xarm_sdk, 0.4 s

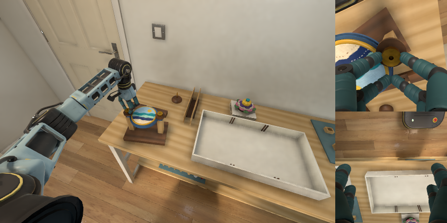R 308 -360 370, 0 0 -100, 0 100 0, 112, tips 19 -66 131, 19 66 131, -19 66 131, -19 -66 131. L 548 382 179, 0 1 -100, 36 93 1, 21, tips 19 19 130, 19 -19 131, -19 -6 126, -19 7 127. Base. Head 20 46. Camera 130 27 681, 65 24 -72, 34 -94 0
right.set_servo_cartesian([308.2, -360.5, 370.2, 179.9, -0.1, -180.0])
right.set_gripper_position(850)
right.move_thumb(18.6, -65.8, 131.2)
right.move_index(18.6, 65.7, 131.2)
right.move_middle(-18.6, 65.7, 131.2)
right.move_ring(-18.6, -65.7, 131.2)
left.set_servo_cartesian([547.7, 381.8, 178.7, 179.7, -0.2, 158.8])
left.set_gripper_position(163)
left.move_thumb(18.9, 18.6, 130.5)
left.move_index(18.6, -19.0, 130.9)
left.move_middle(-18.6, -5.7, 126.5)
left.move_ring(-18.6, 6.6, 126.7)
base.move(0.0, 0.0, 0.0)
head.move(20.0, 45.7)

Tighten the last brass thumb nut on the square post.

right.set_servo_cartesian([308.0, -360.3, 370.3, 179.9, -0.1, -180.0])
left.set_servo_cartesian([533.0, 371.0, 179.2, 180.0, 0.0, 98.6])
left.set_gripper_position(49)
left.move_thumb(18.6, 7.4, 126.9)
left.move_index(18.6, 1.1, 123.2)
left.move_middle(-18.6, -0.7, 124.2)
left.move_ring(-18.6, 1.6, 124.4)
base.move(-0.1, 0.1, 0.0)
head.move(19.9, 45.8)
